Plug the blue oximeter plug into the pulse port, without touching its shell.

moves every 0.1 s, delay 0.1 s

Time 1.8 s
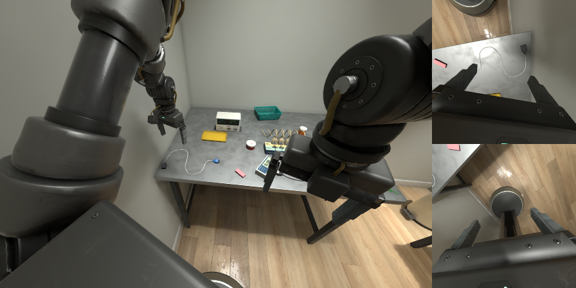C541 R534566286500600500587500451110e591485259 L449598375500600500413500549110e471487329

hold
B501500496
B504500484
B507500468
L503500501 B511500452
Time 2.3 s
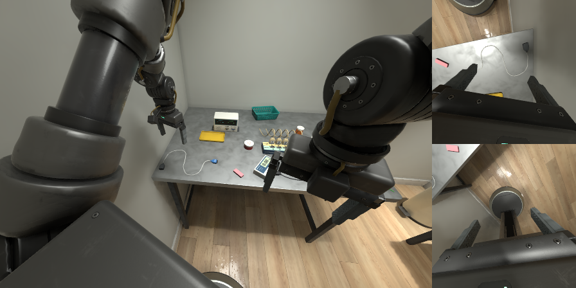C541 R534566287500600500587500451110e591486260 L450598375500600500413500549110e470487328

R504501500 B514499440
L504500500 B516499430
R502500499 B517499426
L501499499 B517499427
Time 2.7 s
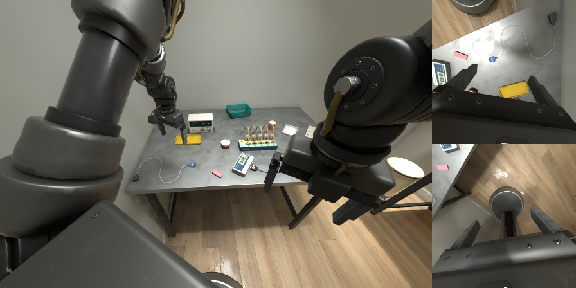C541 R534566286500600500587500451110e590485260 L450598375500600500413500549110e468487327

B517499430
B515499437
B512499447
L499500500 B509500461
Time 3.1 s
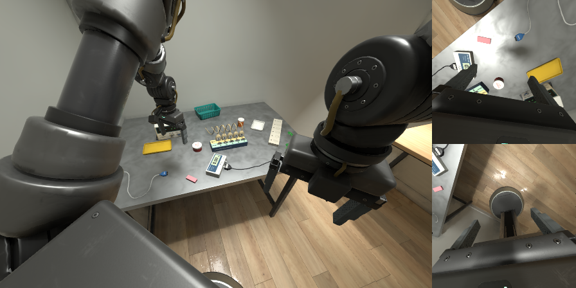C541 R534566286499600500587500451110e590485260 L450598375500600500413500549110e468487327

R498499499 B505500478
L497500499
R497499500 L496500499
hold
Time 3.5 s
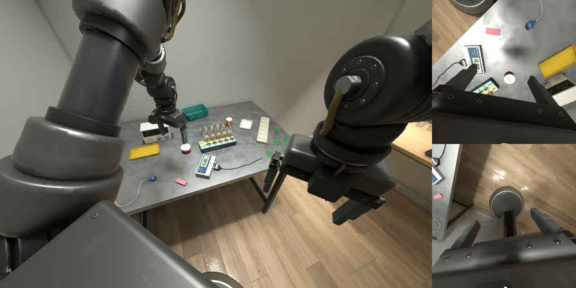C541 R534566286499600500587500451110e591485259 L450598375500600500413500549110e471487329

hold
hold
L494504496501510499460e505506504
L484509491501523497460e504510509
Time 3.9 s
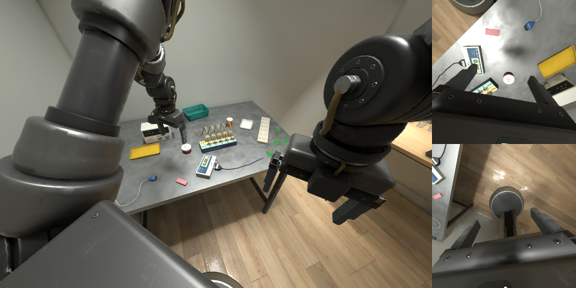C541 R534566286500600500587500451110e591485259 L449598375500600500413500550110e470487329

L476515487503538496460e495510513
L474518486504548495460e483508515
L475518487506553495460e478507516
L478516488507555496472e476508517
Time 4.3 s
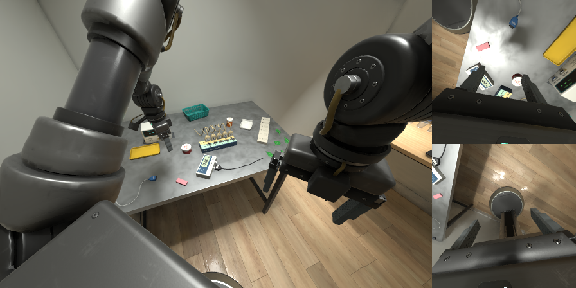C541 R534566286500600500587500451110e591485259 L441604370507600503451501587072e469490333

L481515489508555496500e476508516
L483515489509555497500e474509515
L484515491511554497500
L486514492512554497500
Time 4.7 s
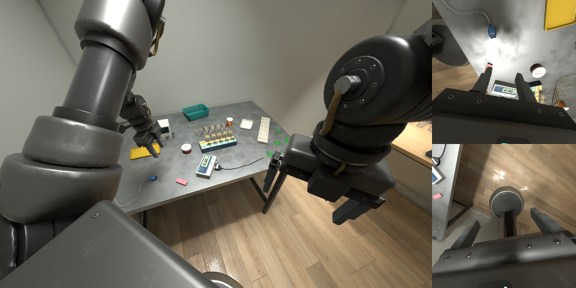C541 R534566286500600500587500451110e591485259 L433610365515599506523491597051e459494340

L486514492513554498500
L487514492514554499500e470511512
L488515493516554499500
L489515494517553499500
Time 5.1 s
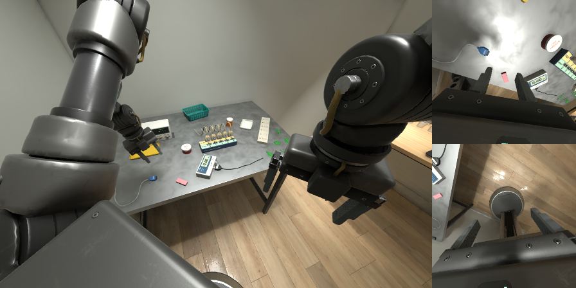C541 R534566286500600500587500451110e591486259 L428616362524597509581475553051e448498345

L489515494518553499500
L489515494519553500500e466516508
L490516494521552501500
L491517494522551501500
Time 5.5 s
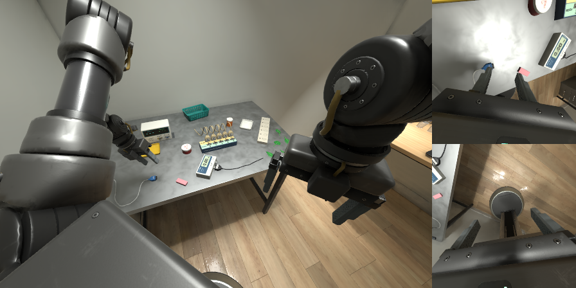C541 R534566286500600500587500451110e591485259 L423622360533594512593470479051e436504349

L491517495521548501500
L492517495520545502500
L494516496518538502500
L495514497516531501500
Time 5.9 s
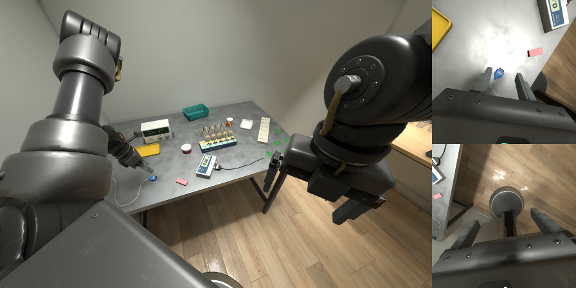C541 R534566286500600500587500451110e591485259 L420629358540590515560487421051e424512352

L496512498511521501500
L497510498507513500500e486510501
L499507499504506500500
L500504499502503500500
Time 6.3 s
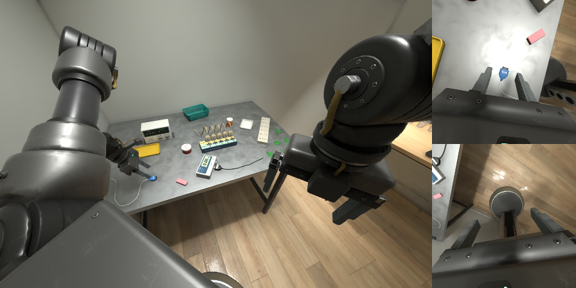C541 R534566286500600500587500451110e591485259 L419634357544588517537499407051e418519353

hold
hold
hold
hold
L502506498500504500500
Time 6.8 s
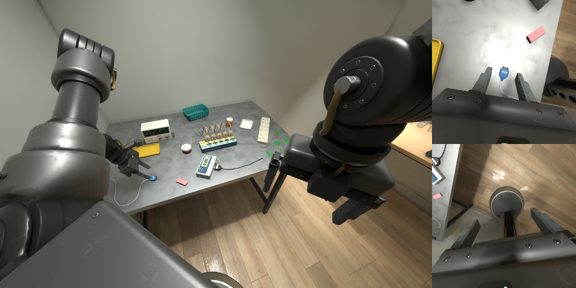C541 R534566286500600500587500451110e591485259 L419635357544588517536500407051e417520354

L503513497500508500500
L503519498500508500500
L502520499500505500500
L501518499
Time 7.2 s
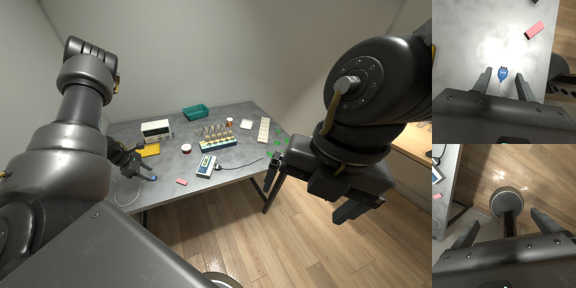C541 R534566286500600500587500451110e591485259 L419639357545588513529500404051e417524355

L500515499
L499511500
L500508500
hold
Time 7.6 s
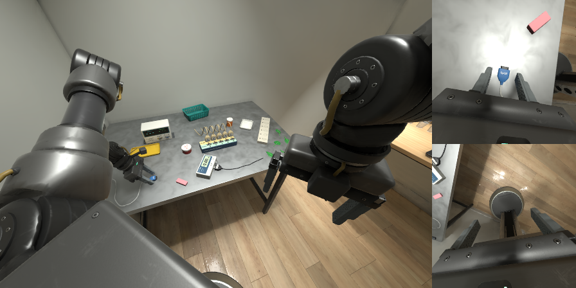C541 R534566286500600500587500451110e591485259 L420645356545588513527500404051e415530357

hold
L500500500
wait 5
L501500500500500500460
L501500500500500500460
L501500500500500500460
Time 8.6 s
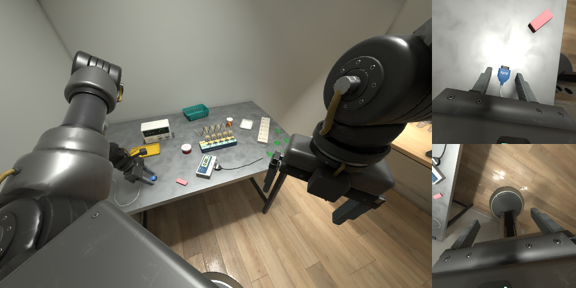C541 R534566286500600500587500451110e591485259 L420646356545588513527500404047e415530357

L500500500500500500461
hold
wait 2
L500495502500499501500
L501487506500497501500
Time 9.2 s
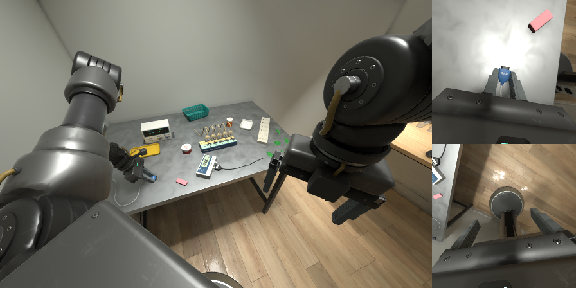C541 R534566286500600500587500451110e591485259 L420646356545588513527500404024e415530357

L502481512499491502500
L503481517498484504500
L503482524498478506500
L504484529499474506500
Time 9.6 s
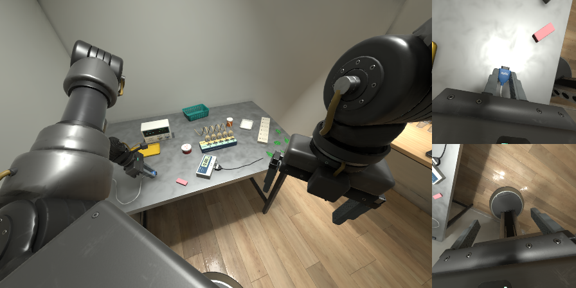C541 R534566286500600500587500451110e591485259 L420640361541590516538500407024e420524356

L504487532500472506500
L504489534501471505500
L504491534503472504500e533489498
L504492535504471503500
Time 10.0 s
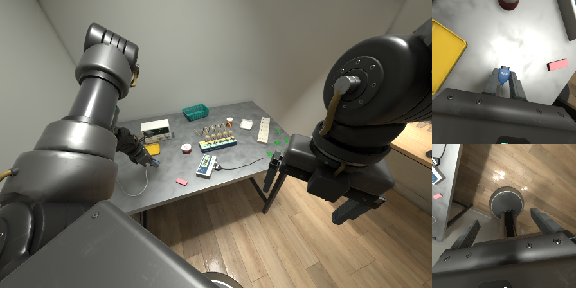C541 R534566286500600500587500451110e591485259 L422635373526593528569503427024e434517356

L503494535505471502500
L503495536506472501500e547509501
L503496537507472500500e555519502
L503498537508472499500e558523500
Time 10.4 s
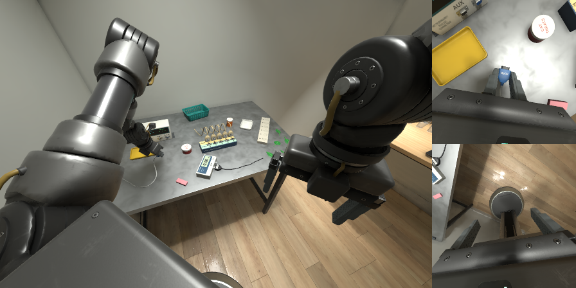C541 R534566286500600500587500451110e591486259 L423632387510591540591508459024e448516355

L503499537509472499500e553526498
L501500537511473498500e547528496
L500500536512474497500e543530495
L499501533512476497500e536531495
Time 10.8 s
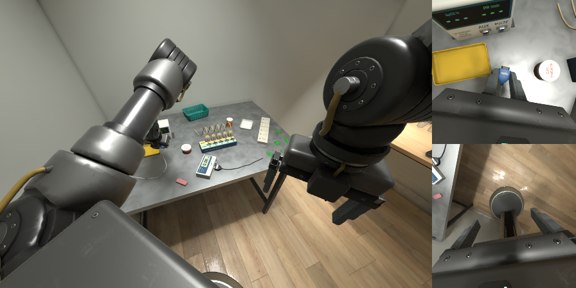C541 R534566286500600500587500451110e591485259 L424632402494586551600509497024e469526355

L498501530511480497500e526525496
L497502525509483497500e518521497
L496503519507488498500e514521498
L496503512504493499500e510518499
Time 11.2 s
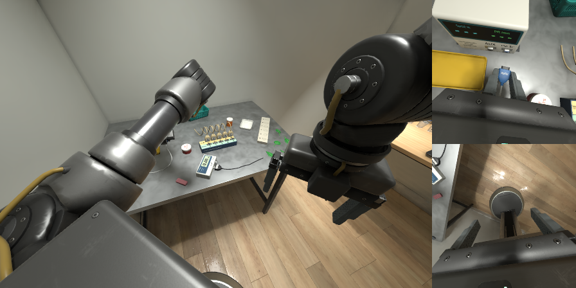C541 R534566286500600500587500451110e591485259 L423632414482578560597503526024e480536353

L497502507503496500500
L498500505
L499501502
L499500501
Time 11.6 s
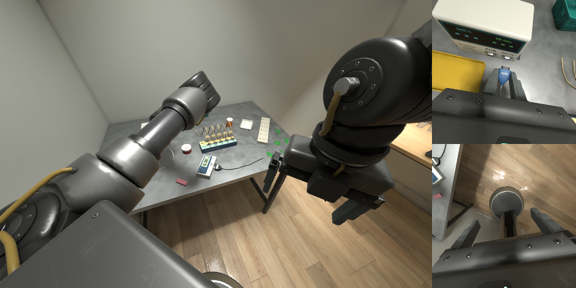C541 R534566286500600500587500451110e591486259 L422634418478575562594501533024e483541353

hold
hold
hold
hold
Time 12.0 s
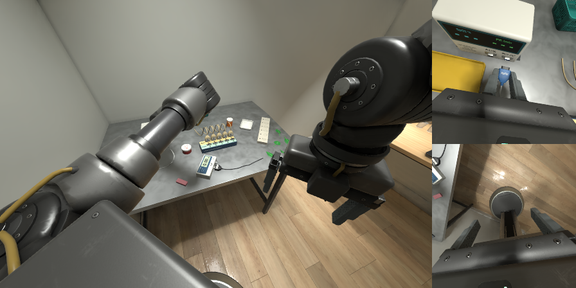C541 R534566286500600500587500451110e591486259 L422634418478575562594501533024e482541353

hold
hold
hold
L500504502499500499500
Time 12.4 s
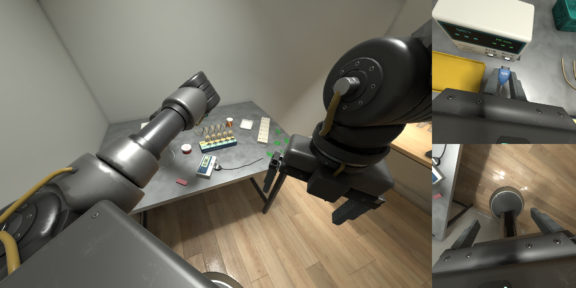C541 R534566286500600500587500451110e591486259 L422634418478575562594501533024e482541353

L500509504497499498500
L499513507493500497500
L499515508490500496500
L498512509487500495500
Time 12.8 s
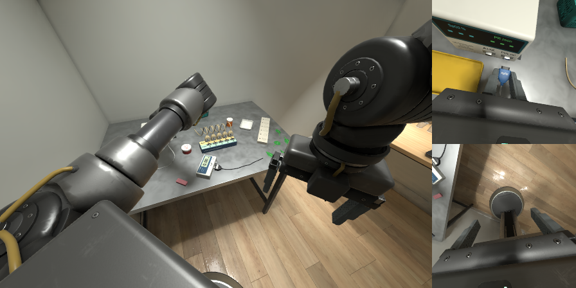C541 R534566286500600500587500451110e591486259 L422637420480580557594500533024e480543355

L498508508487500495500
L498503508491500496500
L498501507496500498500
L499500506
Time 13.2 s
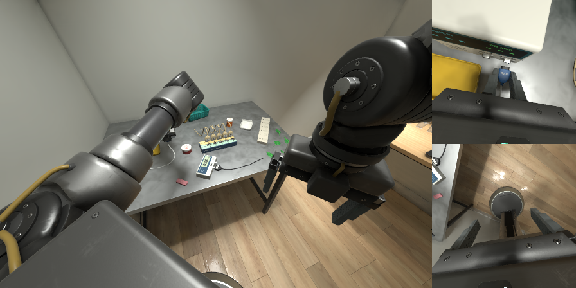C541 R534566286500600500587500451110e591486259 L421641423485588545594499534024e470543358

L498500504
L498500504
L498500505
L498500506
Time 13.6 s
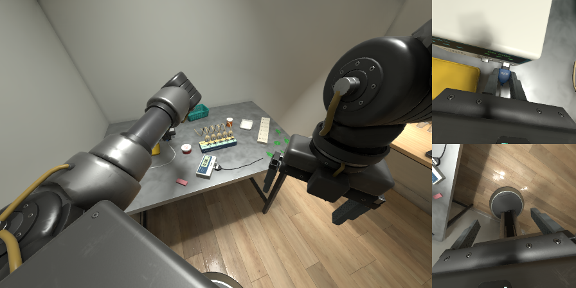C541 R534566286500600500587500451110e591486259 L420641425485588544594499534024e468543359

L498500507
L497500508502500501500
L497500509
hold
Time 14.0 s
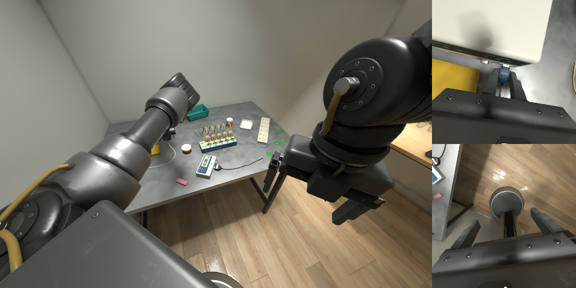C541 R534566287500600500587500451110e591486260 L420641427485588544594499534024e467544360

L497500508501500500500
L497500507500500500500
L498500505
L499500503
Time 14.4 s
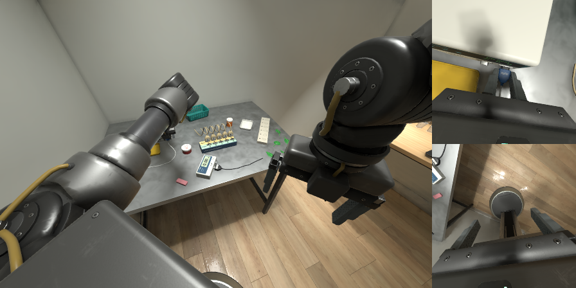C541 R534566287500600500587500451110e591486260 L420641427485589543594499534024e466544360

L500500500
L500500499
L501500498
hold
